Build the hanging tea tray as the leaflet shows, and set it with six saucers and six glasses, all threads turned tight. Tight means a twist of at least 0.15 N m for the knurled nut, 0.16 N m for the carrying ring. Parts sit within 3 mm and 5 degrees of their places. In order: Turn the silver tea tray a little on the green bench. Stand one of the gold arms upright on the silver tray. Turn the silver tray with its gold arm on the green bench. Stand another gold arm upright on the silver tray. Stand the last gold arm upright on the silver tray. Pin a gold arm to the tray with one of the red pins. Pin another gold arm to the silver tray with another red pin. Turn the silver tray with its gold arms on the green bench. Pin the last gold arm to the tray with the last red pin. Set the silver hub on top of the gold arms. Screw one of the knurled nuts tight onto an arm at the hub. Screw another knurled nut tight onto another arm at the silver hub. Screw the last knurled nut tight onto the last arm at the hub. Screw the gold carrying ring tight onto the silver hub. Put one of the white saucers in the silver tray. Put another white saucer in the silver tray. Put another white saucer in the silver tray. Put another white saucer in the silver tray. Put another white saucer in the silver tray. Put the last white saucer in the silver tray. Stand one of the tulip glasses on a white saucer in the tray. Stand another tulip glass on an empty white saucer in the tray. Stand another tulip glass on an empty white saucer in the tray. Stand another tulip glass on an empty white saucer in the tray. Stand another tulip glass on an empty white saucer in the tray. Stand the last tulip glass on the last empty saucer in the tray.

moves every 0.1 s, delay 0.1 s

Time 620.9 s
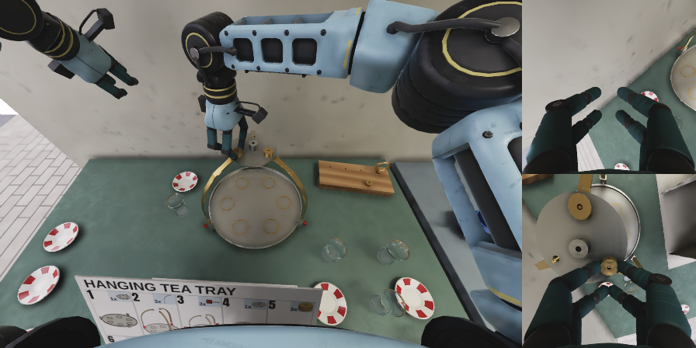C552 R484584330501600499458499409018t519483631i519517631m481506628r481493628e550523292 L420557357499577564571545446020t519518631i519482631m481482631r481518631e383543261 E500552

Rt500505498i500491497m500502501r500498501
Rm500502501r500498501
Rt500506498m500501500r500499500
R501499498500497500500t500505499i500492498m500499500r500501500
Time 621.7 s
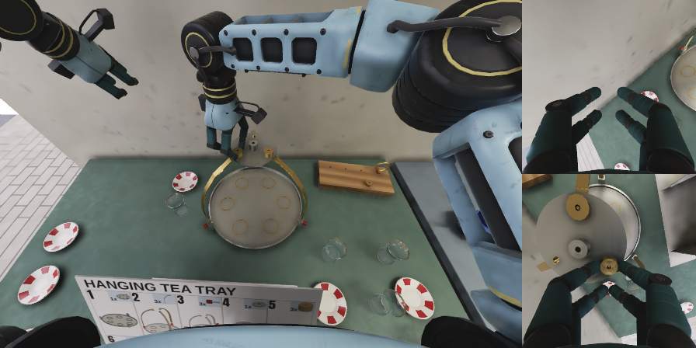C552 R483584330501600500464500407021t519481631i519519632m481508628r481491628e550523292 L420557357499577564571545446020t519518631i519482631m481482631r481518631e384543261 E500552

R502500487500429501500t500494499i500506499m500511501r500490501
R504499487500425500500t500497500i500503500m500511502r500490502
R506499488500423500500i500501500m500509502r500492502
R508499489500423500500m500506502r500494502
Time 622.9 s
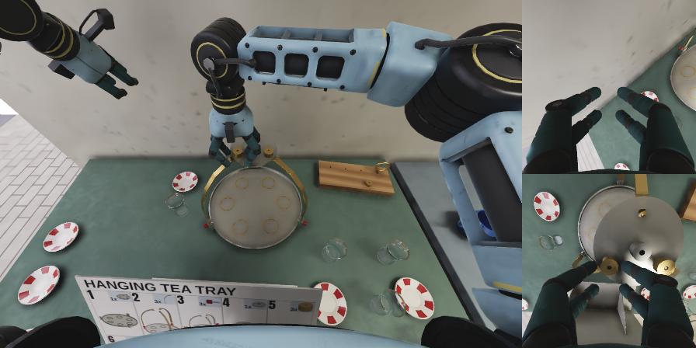C552 R488584323500600501600500506031t519477631i519524631m481523631r481477631e560529296 L420557357499577564571545446020t519518631i519482631m481482631r481518631e383543261 E500552

hold
hold
Rt500505500i500495500m500495500r500505500
hold
Rt500505500i500495500m500495500r500505500
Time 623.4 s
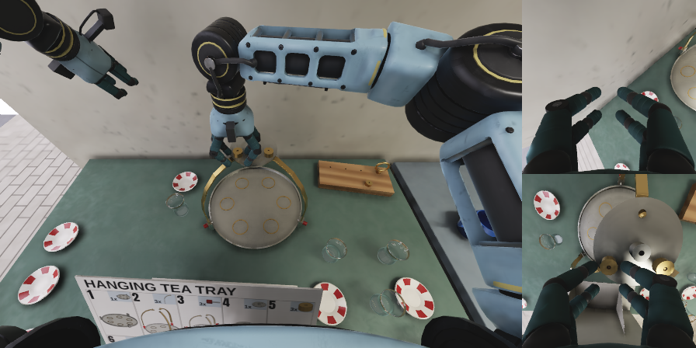C552 R488584323500600500600500507027t519479631i519522631m481521631r481479631e560529296 L420557357499577564571545446020t519518631i519482631m481482631r481518631e383543261 E500552

Rt500505500i500495500m500495500r500504500
Rt500507498i500490497m500491497r500509497
Rt500515493i500478490m500479490r500521490
Rt500520489i500469483m500472484r500528484
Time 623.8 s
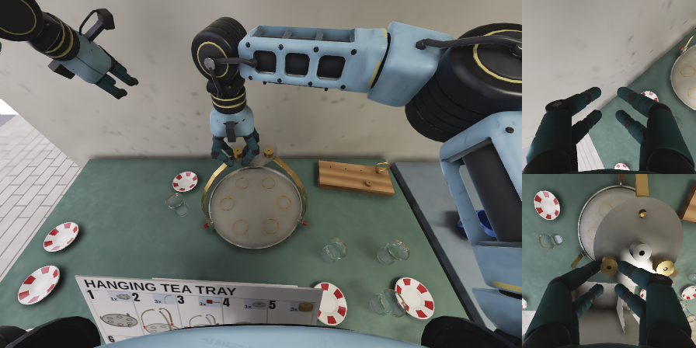C552 R488584323500600500600500507019t519483631i519518631m481514630r481486630e560529296 L420557357499577564571545446020t519518631i519482631m481482631r481518631e384543261 E500552

Rt500517492i500474487m500482490r500519490
R500499499500506500500t500517493i500475488m500487494r500513494
R498499499500518500500i500473487m500486493r500514493e494495498
R496499500500535500500t500518493
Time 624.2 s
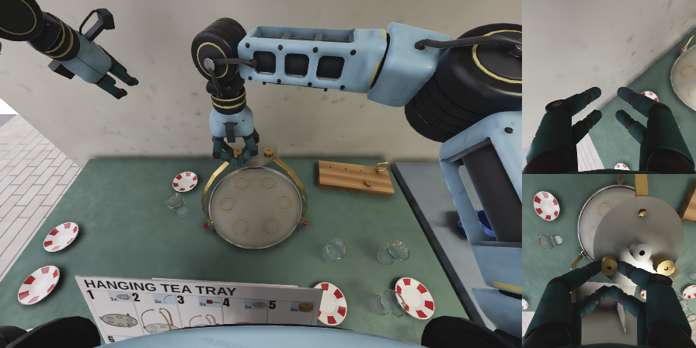C552 R488584323500600500600500504017t519484630i519517631m481506626r481495626e560529296 L420557357499577564571545446020t519518631i519482631m481482631r481518631e384543261 E500552

R493499501500553500500
R491499503501566500500t500517493i500475488m500487493r500513493
R491499505501574500500t500516494i500476489m500488494r500512494
R493499508501576500500t500515495i500477490m500490495r500511495
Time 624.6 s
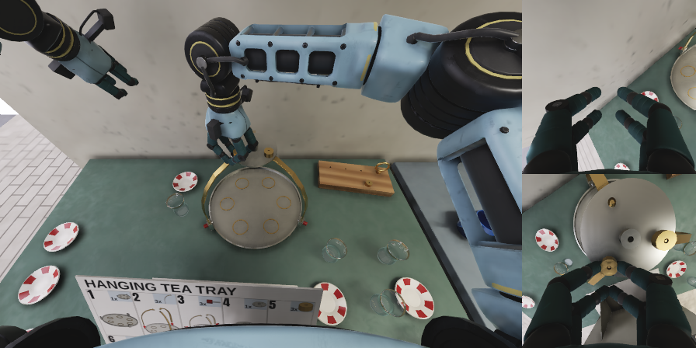C552 R486585324501600500585499448017t519484630i519517631m481505627r481495627e557527295 L420557357499577564571545446020t519518631i519482631m481482631r481518631e384543261 E500552

R495499509500577500500t500514495i500478490r500510495
R497499510500577500500i500479491m500491496r500509496
R499499511501577500500t500513496i500480492m500493497r500508497e488492494
R501499510501571500500t500512496i500482493m500494497r500506497
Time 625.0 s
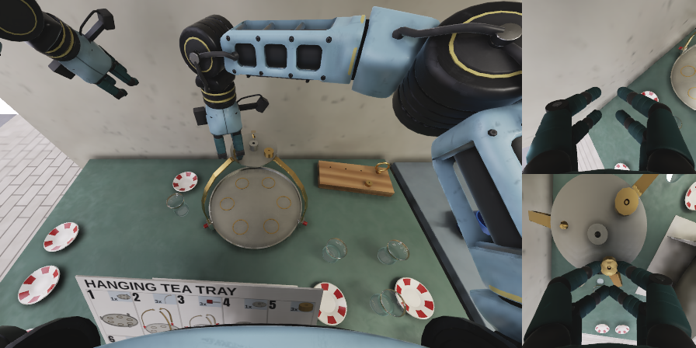C552 R484585327501600499516499401017t519484631i519517631m481506627r481494627e552525293 L420557357499577564571545446020t519518631i519482631m481482631r481518631e384543261 E500552

R503499508501559500500t500511496i500483493m500495497r500505497
R503499505501542500500t500510496i500485494m500496498r500504498
R502499502500524500500t500508497i500486495m500498499r500502499
Ri500487496r500501500
